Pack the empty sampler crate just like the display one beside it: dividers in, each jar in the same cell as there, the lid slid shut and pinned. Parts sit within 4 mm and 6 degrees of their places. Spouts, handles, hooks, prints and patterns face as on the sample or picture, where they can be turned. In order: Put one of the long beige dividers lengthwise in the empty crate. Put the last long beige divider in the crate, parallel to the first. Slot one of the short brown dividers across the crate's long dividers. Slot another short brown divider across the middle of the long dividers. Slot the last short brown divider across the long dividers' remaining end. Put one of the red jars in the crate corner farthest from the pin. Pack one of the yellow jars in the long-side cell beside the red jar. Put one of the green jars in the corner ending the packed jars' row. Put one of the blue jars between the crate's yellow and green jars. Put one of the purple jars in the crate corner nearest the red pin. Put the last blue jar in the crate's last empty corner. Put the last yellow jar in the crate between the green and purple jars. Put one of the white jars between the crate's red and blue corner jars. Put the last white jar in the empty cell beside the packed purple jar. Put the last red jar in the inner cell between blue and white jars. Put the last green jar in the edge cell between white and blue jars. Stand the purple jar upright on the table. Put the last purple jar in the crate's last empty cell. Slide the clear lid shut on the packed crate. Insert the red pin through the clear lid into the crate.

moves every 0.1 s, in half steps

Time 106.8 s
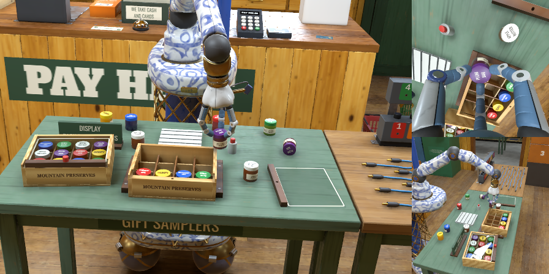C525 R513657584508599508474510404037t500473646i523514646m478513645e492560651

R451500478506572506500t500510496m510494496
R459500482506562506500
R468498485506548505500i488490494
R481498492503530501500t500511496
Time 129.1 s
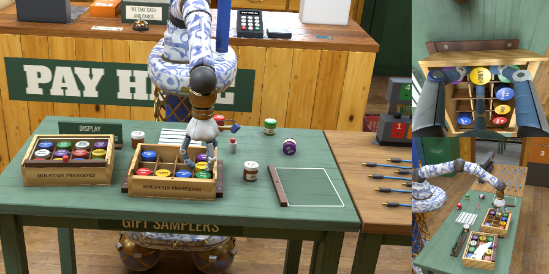C525 R503676568504600499446501416040t500472646i524514646m475515646e493580642

Rt500498500i502501500m498501500
Rt500498500i502501500
Ri502501500
Ri502501500
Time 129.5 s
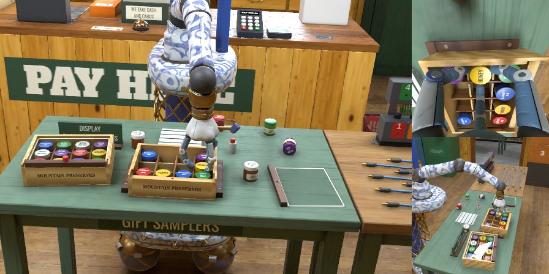C525 R503676568504600499446501416044t500470646i526515646m473515646e492580642

Ri502501500
R500496500i502501500
R500486500
R500472500t500497500i504502500m498501500
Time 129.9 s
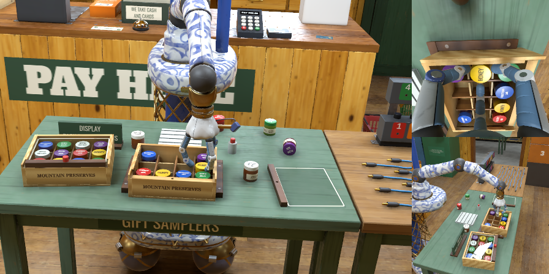C525 R503675567504600499446501416046t500470646i527516646m473516646e492579642

R500456500500498500500
R504458501500492500500t500497500i502501500m498501500
R511472503500480500500i500500501
R520488504500464500500i500500501
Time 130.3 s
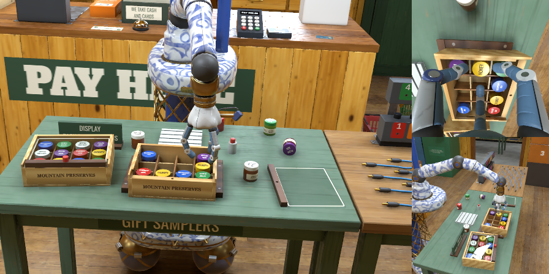C525 R504667568504600499455501411051t500467646i530517646m471517646e492575643

R530496507497448499500
R538500509497434499500
R545500509498426501500
R547500508498422501500
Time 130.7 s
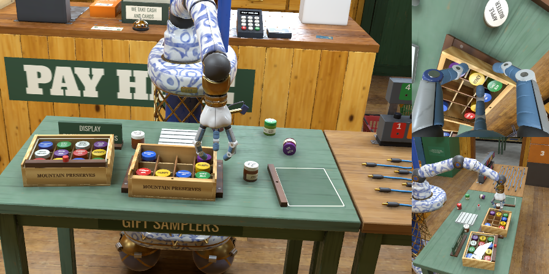C525 R513667569504600499502499400052t500466646i530517647m471517646e494575644

R547498510500420500500
R547498510500418500500
R547500510497418499500
R547500510497420499500
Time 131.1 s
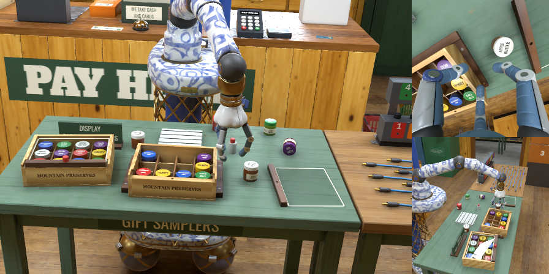C525 R523667572503600501558498419052t500466646i530517647m471517646e497577644

R547498510498420501500
R547500510498420501500
R547502510498420501500
R543500509498426501500
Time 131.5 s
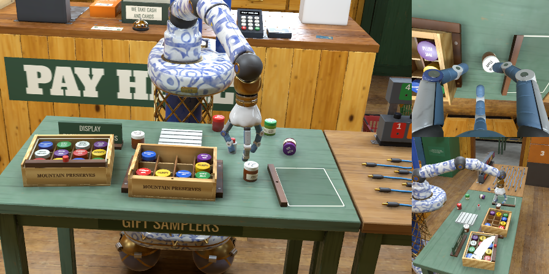C525 R531667573502600501591499458052t500466646i530517647m471517646e500579644

R538500507499434503500
R529502505499448503500
R519502507498466501500
R509500503497482499500
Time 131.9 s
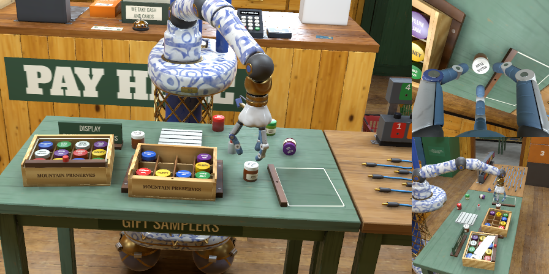C525 R538668575500600500600500495052t500466646i530517647m471517646e503581644

hold
hold
R500500500
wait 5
R498502501
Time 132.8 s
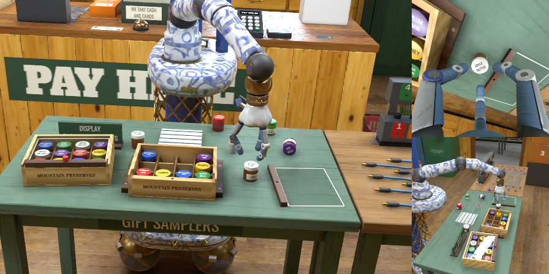C525 R538668575500600500600500498052t500466646i530517647m471517646e503580644

R498510501501500502500
R498518501
R500526500
R500530500
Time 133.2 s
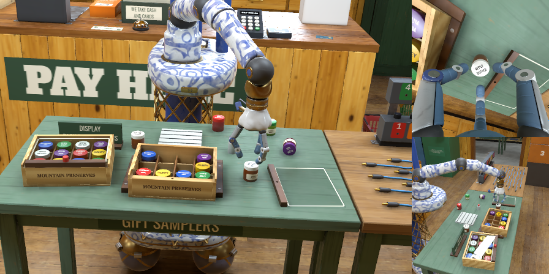C525 R538671575500600500600500498052t500466646i530517647m471517646e504583644

R500532500
R500528500t500502500i497499500m502499500
R498518501t500504500i495498500m504498500
R498510501i495497500
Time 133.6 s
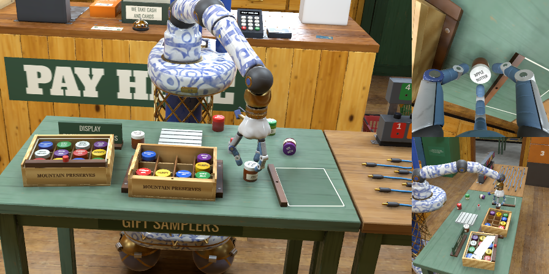C525 R538677575500600500600500498048t500468646i528516647m472516646e504586643

R500504500t500504500i496497500m504498500
Rt500504501i497498500m503498500
Rt500504499i493496497m506496498
Rt500509496i486492493m514492494
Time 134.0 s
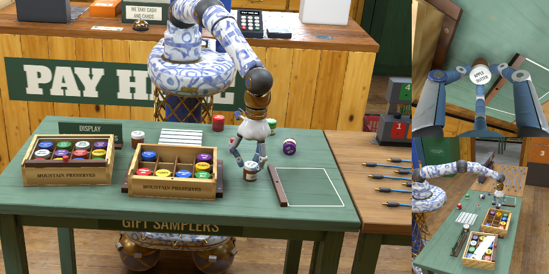C525 R538678575500600500600500498040t500472647i524514647m475514646e504586643

Rt500510495i485492493m515492493
R500492500t500509497i487493495m514493495
R497480499t500510496i485492493m516492493
R487456498500504500500t500512495i483491492m517491492
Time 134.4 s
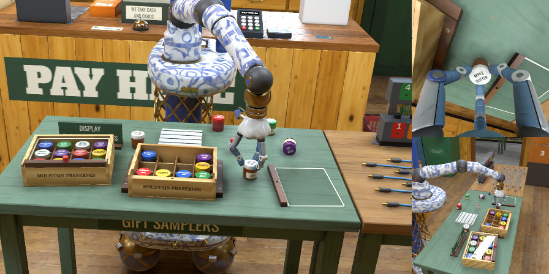C525 R538676575500600500600500498037t500473645i523512646m476513646e504585643

R474436498500510500500
R448422495500520500500t500511496
R422424493501530502500m517491492
R394444490501542502500m518491492
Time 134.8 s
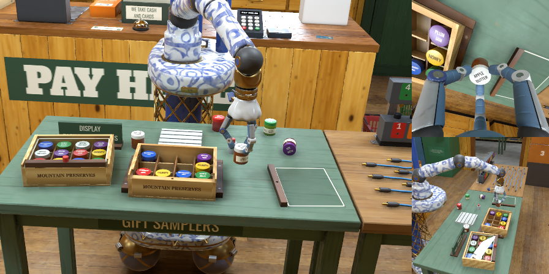C525 R527662574499600500599501484037t500474645i523512645m476513646e498574645

R379468488501548502500
R372486488501550502500
R370496489499552504500
R369500489499552504500
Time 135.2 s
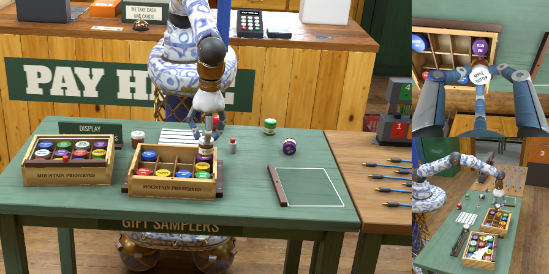C525 R501658571498600500586502450037t500474645i523512645m477513646e486567646

R370500489499552504500
R374498487499550503500
R381498489497546503500
R403500491497538503500
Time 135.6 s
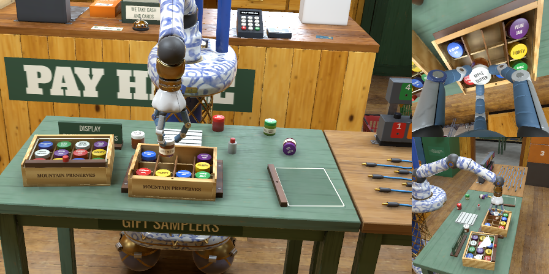C525 R474657569496600500563502422037t500474645i523512645m477513646e475568646

R429500493499528503500
R459500496501516502500
R480498498501508502500
R494498500
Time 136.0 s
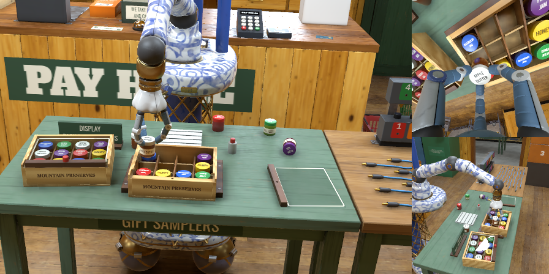C525 R464658568495600500551503414037t500474645i523512645m477513646e471570645

hold
hold
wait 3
R500500500
R500504500
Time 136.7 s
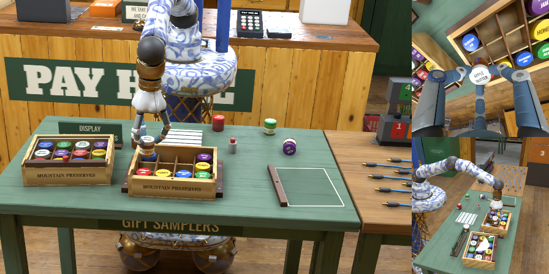C525 R463658568495600500551503414037t500474645i523512645m477513646e471570645

R500516500498500501500
R501530502
R501544502
R501554502
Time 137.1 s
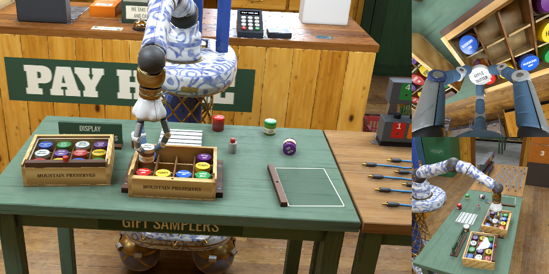C525 R464665568494600499551502414037t500474645i523512645m477513646e471572644

R500552500
R501548502i484492493m517492492
R500536500
R500526500t500509497i488494495m513494495
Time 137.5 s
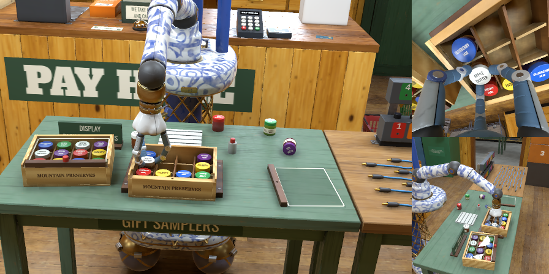C525 R464675568494600499551502414037t500474645i523512645m477513645e471578642

R500514500t500503499i496498499m505498499
R501508502t500499500i501500500m499500500
Rt500499500i501501500
Rt500498500i501501500m499501500
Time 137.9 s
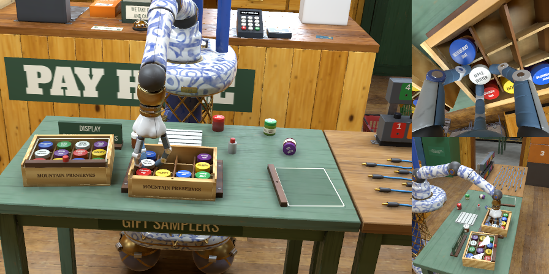C525 R464676568494600499551502414041t500472646i525513646m475513646e471579642

Rm499501500
hold
hold
hold
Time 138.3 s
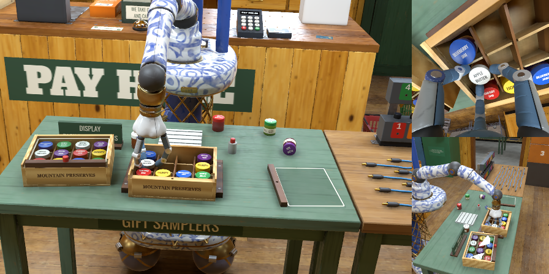C525 R464676568494600499551502414042t500470646i525514646m474514646e471579642

hold
R500490500
R500480500t500498500i502501500m498502500
R498464501
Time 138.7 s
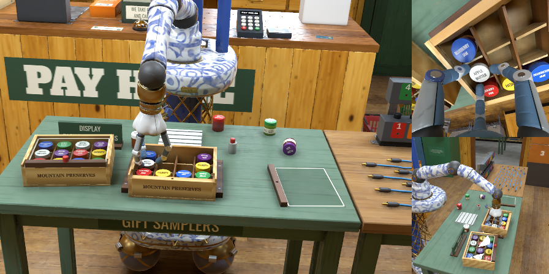C525 R464674568494600499551502414043t500470646i525514646m473515646e471577642

R499454503499504498500t500498500i503502500m498502500
R497462509500514500500t500498500i503502500m498501500
R494482521500526500500t500498501e495472512
R492494534500544500500t500498501i502502501e497466516
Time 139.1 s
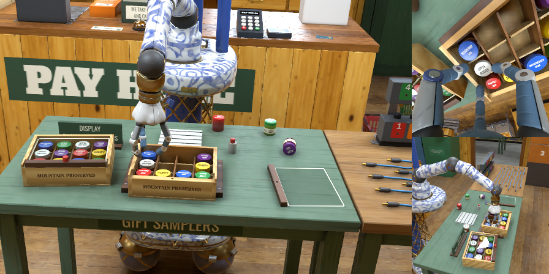C525 R463667571495600499538501408050t500467646i529516646m471516646e471571645

R487498546500560500500m499501501e502460518
R487498552501572502500e509456522
R487498557499578503500
R485500559498580501500
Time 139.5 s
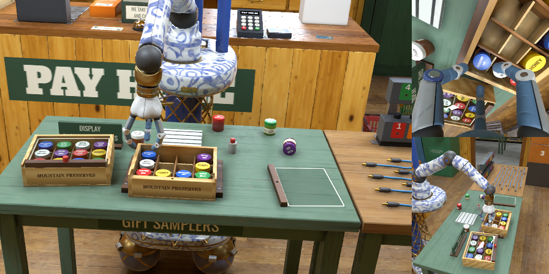C525 R460667583494600501486500401053t500466647i530517647m470517647e472562649

R483500560500580500500
R483498560500580500500
R485498559498580501500
R485498559498580501500
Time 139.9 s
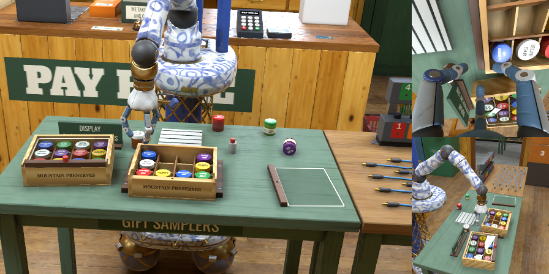C525 R457667595496600502433498426053t500466647i530517647m470517647e475554654

R483500560499580498500
R483500560499580498500
R485500559497580499500
R485500559497580499500
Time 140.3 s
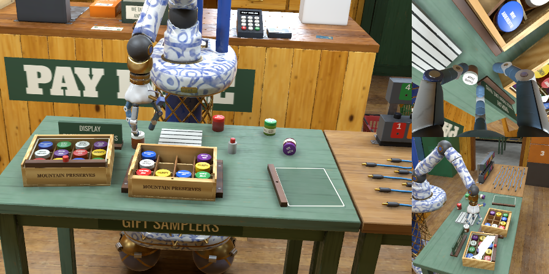C525 R453667608499600501403499476053t500466647i530517647m470517647e477548659

R485500557497576499500
R487500550500568500500
R490500541500556500500
R494502527500538500500
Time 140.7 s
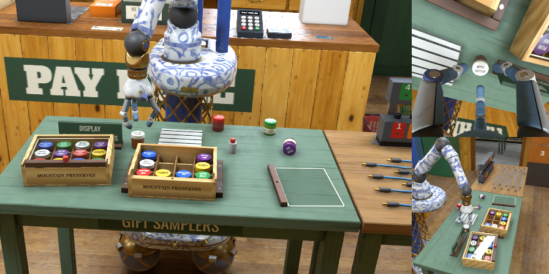C525 R451667618500600500402500522053t500466647i530517647m470517647e479544663

R497502516500520500500
R498500507500508500500
hold
hold
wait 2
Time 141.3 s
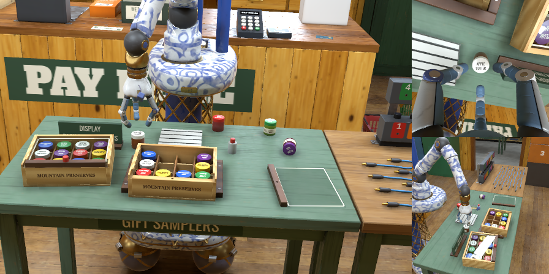C525 R451668619500600500404500528053t500466647i530517647m470517647e479543664

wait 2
R499500498
R499504498
R499512498
R499520498
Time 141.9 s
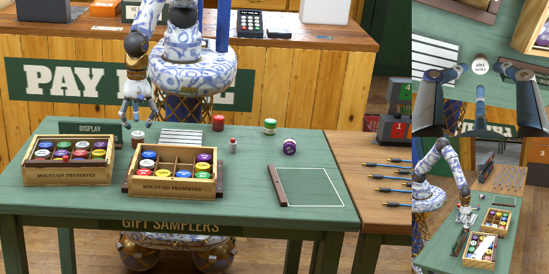C525 R450669619500600500404500528053t500466647i530517647m470517647e479544663

R500528500
R501532502
R500532500
R500528500t500503500i497498500m503498500
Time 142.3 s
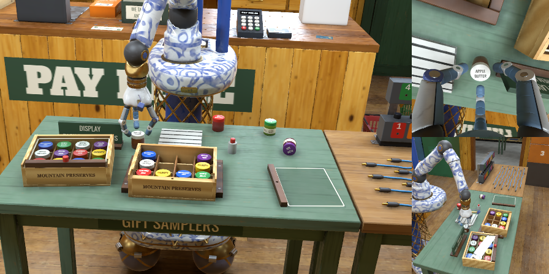C525 R450676619500600500404500528052t500466647i530517647m470517647e477548659

R500520500t500505500i495497500m505497500
R501510502t500505500i495497500m505497500
R500504500t500502500i498499500m502499500
Rt500506498i492495497m509495497
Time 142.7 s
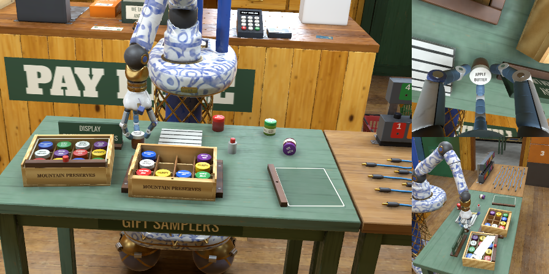C525 R450678619500600500404500527042t500471647i525514647m474515647e477549658

Rt500512496i485491494m516491494
Rt500515494i481489491m519489491
R500498500t500510496i487493494m513492494
R500492500t500508497i488494495m512493495
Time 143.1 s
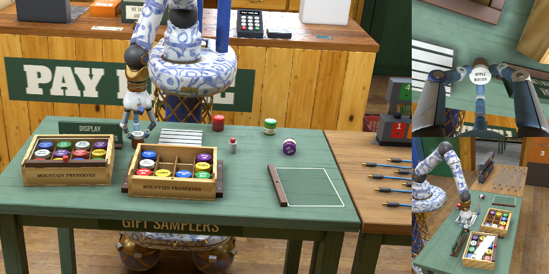C525 R450678619500600500404500527037t500474646i523513646m477513646e477549658

R500482500i489495495m511494495
R504458499500494500500i489495496
R506434494500486500500
R515422487499470498500i488494495
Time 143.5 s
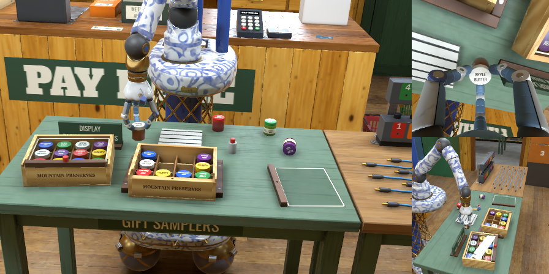C525 R451668618500600500402500520037t500473646i523513646m477513646e478545662

R521424479501454497500
R528444470502438499500t500509497m512493495
R535466466502428499500
R538486463502422499500
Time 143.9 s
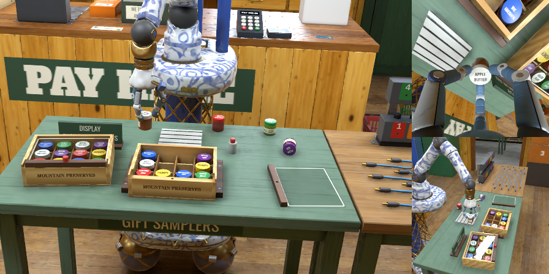C525 R458658611500600501403500474037t500473646i523513646m477513646e480540667

R538496463501420497500
R538500463501420497500
R538500463499420498500
R538500463499420496500
